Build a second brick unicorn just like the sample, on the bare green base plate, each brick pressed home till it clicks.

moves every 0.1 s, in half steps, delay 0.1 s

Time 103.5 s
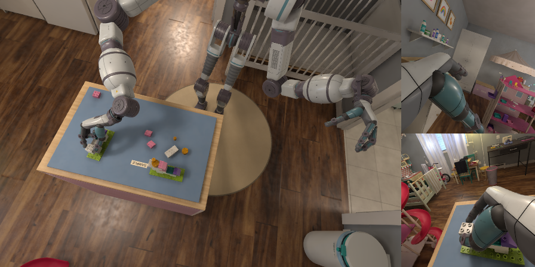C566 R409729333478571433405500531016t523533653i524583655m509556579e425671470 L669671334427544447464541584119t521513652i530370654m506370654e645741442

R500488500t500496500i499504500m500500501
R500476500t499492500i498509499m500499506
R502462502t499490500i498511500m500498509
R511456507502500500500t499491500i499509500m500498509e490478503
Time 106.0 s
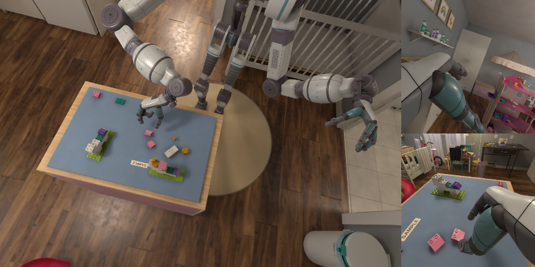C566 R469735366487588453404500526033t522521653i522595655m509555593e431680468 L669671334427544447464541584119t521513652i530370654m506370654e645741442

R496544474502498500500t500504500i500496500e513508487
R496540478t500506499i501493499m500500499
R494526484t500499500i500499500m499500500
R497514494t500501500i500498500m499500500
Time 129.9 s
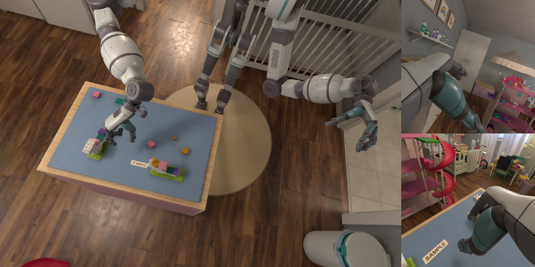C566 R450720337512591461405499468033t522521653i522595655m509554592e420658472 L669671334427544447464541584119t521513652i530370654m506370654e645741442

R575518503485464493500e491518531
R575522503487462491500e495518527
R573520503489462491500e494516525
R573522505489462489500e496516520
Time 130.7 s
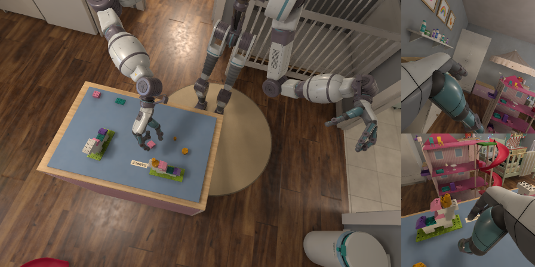C566 R482727339543581461434500425033t522521653i522595655m509554592e419664478 L669671334427544447464541584119t521513652i530370654m506370654e645741442

R574528501493462487500e507508491
R572526499493464487500e510502481
R564524498495468488500e510494477
R552526499497474490500e507492473
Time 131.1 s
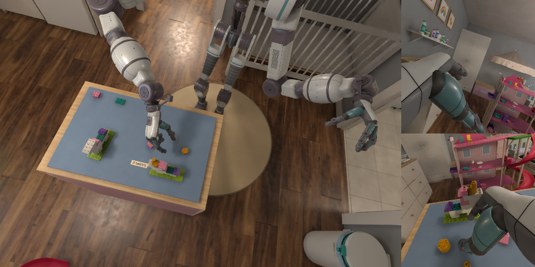C566 R498731340559575470455500411033t522521653i522595655m509554592e420665475 L669671334427544447464541584119t521513652i530370654m506370654e645741442

R538522498497480492500e508490477
R526518497497486494500e506492481
R510508499e503494490
R504508502500498498500
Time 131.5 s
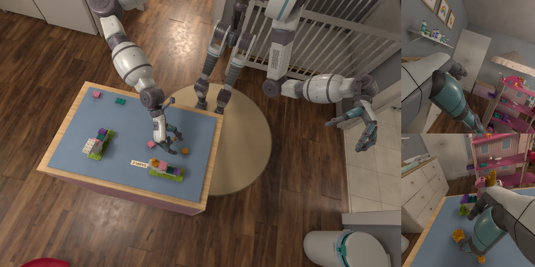C566 R505735340566571476466500406033t522521653i522595655m509554592e422663471 L669671334427544447464541584119t521513652i530370654m506370654e645741442

hold
hold
R510510497t500501500i500498500
R519522492t499505500i500495500
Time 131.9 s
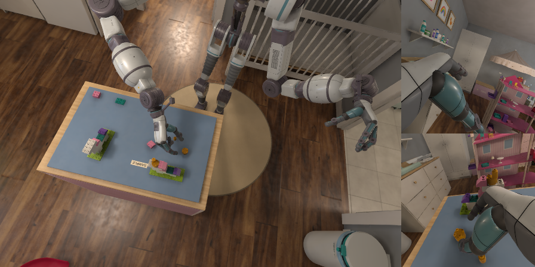C566 R506736340566571476467500406033t522521653i522595655m509554592e422664471 L669671334427544447464541584119t521513652i530370654m506370654e645741442

R529532489500500498500i500495500
R529532487498500498500t500499500i500499500
R525528492t501505500i501493499m500500499
R520522494t501500500i500499500m500500501
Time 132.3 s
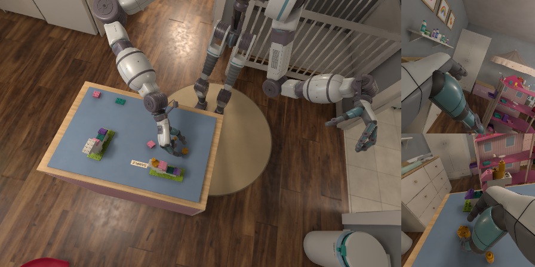C566 R511742338567570476467500406028t521524653i522591655m509554592e426671469 L669671334427544447464541584119t521513652i530370654m506370654e645741442

R510510495500500500500t500501500i500497500m500500501
Rt499500500i500502500
R500500500t500501500i500501500
Rt500501500
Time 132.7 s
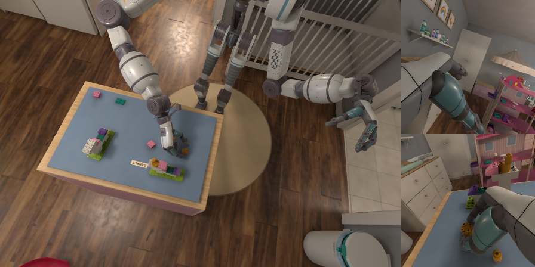C566 R513743337567570476467500406025t521526653i522588655m509554593e427672468 L669671334427544447464541584119t521513652i530370654m506370654e645741442

hold
hold
Rt500503500i500497500
Rt500504500i500495500
Rt500504500
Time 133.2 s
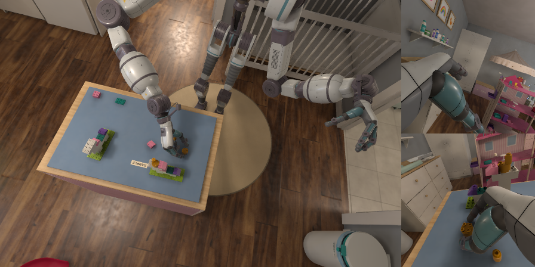C566 R513744338567570476467500406024t521527653i522589655m509554593e427673468 L669671334427544447464541584119t521513652i530370654m506370654e645741442

Rt500504500i501495500
Rt500503500i501495500
Rt500503500i501495500
Rt499500500i500498500
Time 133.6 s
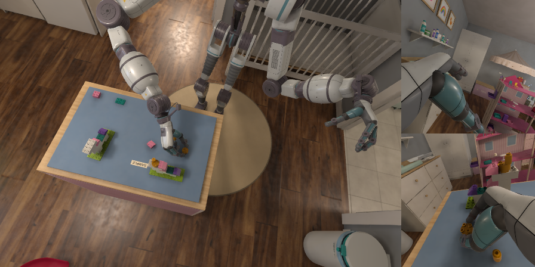C566 R513744338567570476467500406016t522532653i523582655m509554593e427673468 L669671334427544447464541584119t521513652i530370654m506370654e645741442

Rt500503499i500496499m500500499
Rt501508498i501492498m500500496
Rt501512497i501489497
Rt501511498m500500496
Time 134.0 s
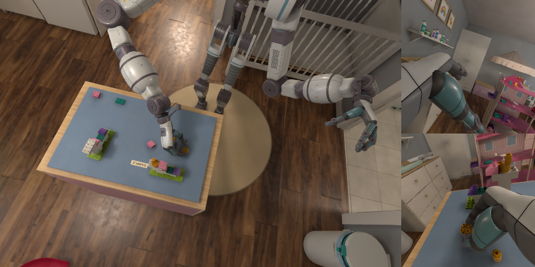C566 R513744338567570476467500406014t522533653i523581655m509554592e427673468 L669671334427544447464541584119t521513652i530370654m506370654e645741442

Rt501511498i502489497m500500496
Rm500500496
Rm500500496
R500496500m500500496
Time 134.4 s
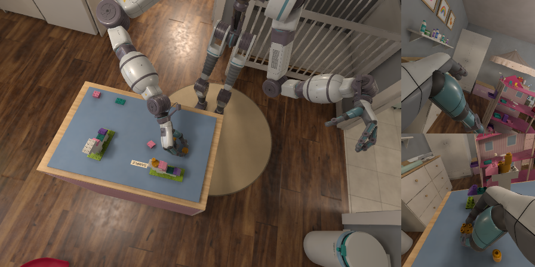C566 R513744338567570476467500406013t522533653i524580655m509554586e427673468 L669671334427544447464541584119t521513652i530370654m506370654e645741442

R500484500
R490470499500504500500m500500496
R474460501500512500500
R448456503500522500500e484504538
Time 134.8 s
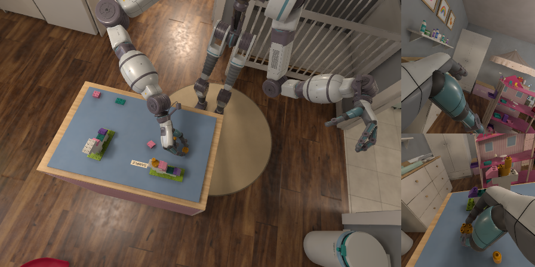C566 R512740337566570475465500406013t522533653i524580655m509555581e425672470 L669671334427544447464541584119t521513652i530370654m506370654e645741442

R424454503500532500500m500501498e483512548
R410456501500538500500e485516552
R406466501500542500500e489522547
R405466499500542500500e490516539
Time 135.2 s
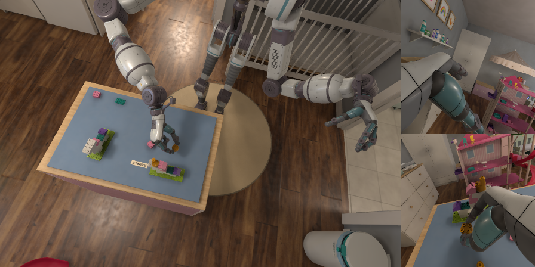C566 R496731337559571461445500416014t522533653i524580655m509555578e422674480 L669671334427544447464541584119t521513652i530370654m506370654e645741442

R405470499500542500500e493512531
R408472501500542500500e494508525
R407472499500542500500e498506518
R407476499500542500500e499506510
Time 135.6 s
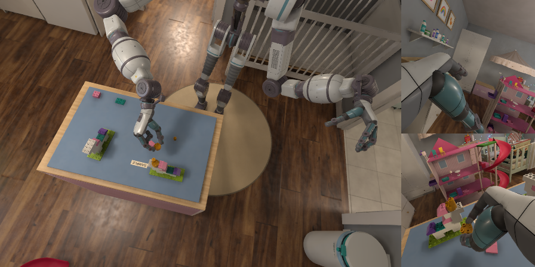C566 R478725336548571448426500433014t522533653i524580655m509555578e421675484 L669671334427544447464541584119t521513652i530370654m506370654e645741442

R405474497500544502500e500502504
R407478499500544502500e500502498
R407476497500542500500e501500492
R407482497500542500500e503500488
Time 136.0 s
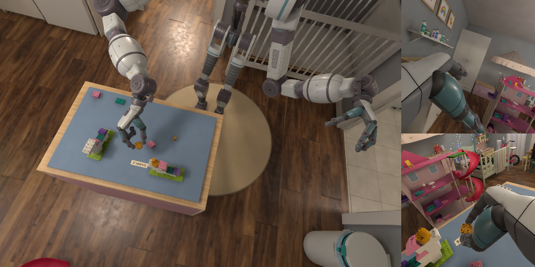C566 R456719335528571435408501461014t522533653i524580655m509555578e420676486 L669671334427544447464541584119t521513652i530370654m506370654e645741442

R407478495500542502500e506498481
R409482497502542502500e510498475
R407482495502544500500e511498471
R409484495500544500500e513498467
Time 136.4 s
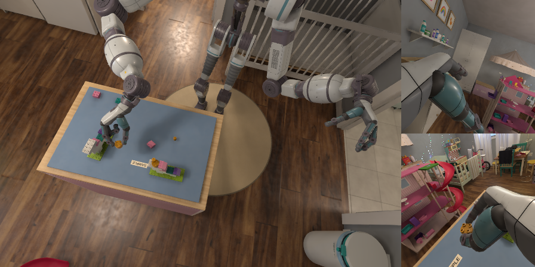C566 R436716335508571430401501489014t522533653i524580655m509555578e421675482 L669671334427544447464541584119t521513652i530370654m506370654e645741442

R409486493500542502500e514498462
R415492494502540502500e514498462
R429496493502534500500e516498462
R445502495500526500500e515500468
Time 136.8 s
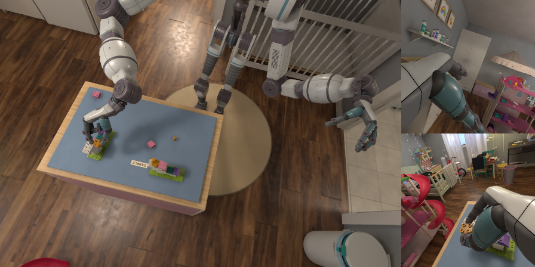C566 R417713334489572431402501517014t522533653i524580655m509555578e424675476 L669671334427544447464541584119t521513652i530370654m506370654e645741442

R461506496500518502500e512502477
R478512498500512502500e509504485
hold
R498500498
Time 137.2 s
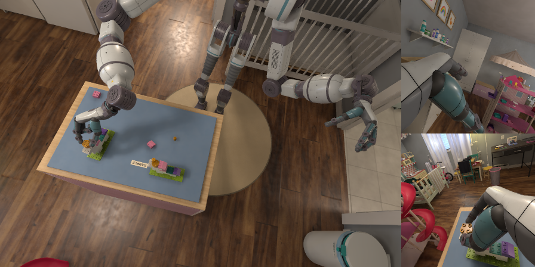C566 R410715333481572433404501528014t522533653i524580655m509555578e426675473 L669671334427544447464541584119t521513652i530370654m506370654e645741442

R500500500
hold
R500502502500502500500
R500508502
R500512504500504500500
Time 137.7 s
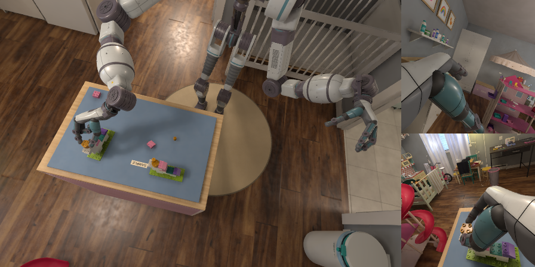C566 R410715333480572433404501530014t522533653i524580655m509555578e426676473 L669671334427544447464541584119t521513652i530370654m506370654e645741442

R498510504
R498508502500502498500
R498510502
R500510500
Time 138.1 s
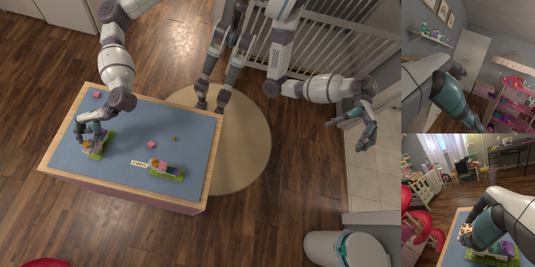C566 R409717334479572433405501531014t522533653i524580655m509555578e426677473 L669671334427544447464541584119t521513652i530370654m506370654e645741442

R500510500t502511498
R500508500
R500510500
hold
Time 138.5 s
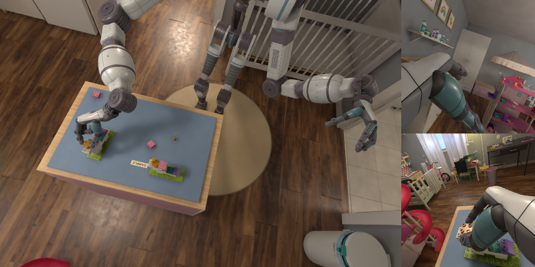C566 R409718334479572433405501531014t522533653i524580655m509555578e427677473 L669671334427544447464541584119t521513652i530370654m506370654e645741442

hold
R500506500
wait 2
R500510500t502519495i502482495m500500501
R500514500t503529490i504473490
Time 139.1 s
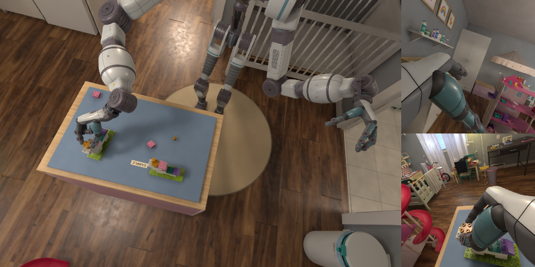C566 R409719334479571433405501531014t523534653i524580655m509555578e427678473 L669671334427544447464541584119t521513652i530370654m506370654e645741442

R500518500i505472490
R500522498t503529490i505471489
R498520498t502528491
R498522498
